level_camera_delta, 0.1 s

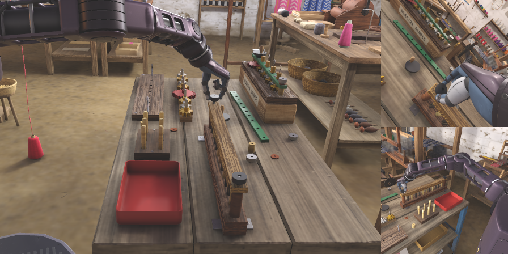R 84 349 934, 0 100 0, 95 0 30, 12, tips 12 22 104, 12 57 105, 6 37 56, -8 33 51, -18 33 46. Base. Camera 482, 2 43 90, 100 -5 0

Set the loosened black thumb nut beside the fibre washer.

R501499500500484500488t502512496i502488497m500500499r500500499l500500499 B500500500
